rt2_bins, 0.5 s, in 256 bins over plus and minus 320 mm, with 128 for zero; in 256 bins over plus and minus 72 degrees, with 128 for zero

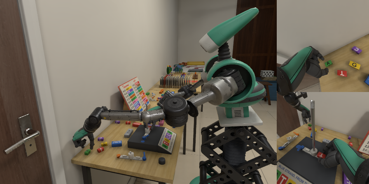R 446 168 61, -1 50 -87, 99 11 6, 7, tips 15 32 125, 15 63 126, 7 45 63, -10 43 56, -22 41 51. L 695 421 48, 0 -17 -99, -100 -5 1, 19, tips 15 -23 125, 15 -70 126, 7 -43 74, -10 -40 66, -21 -39 60. Base. Camera 182 1073 519, 32 -91 -25, -95 -32 -4

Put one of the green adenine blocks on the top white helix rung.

0 128 124 133 128 128 128 208 128 125 128 128 130 128 128 128 130 128 127 129 128 128 129 131 125 115 128 128 126 211 128 127 128 128 129 128 128 128 128 128 128 128 128 128 128 128 128 128
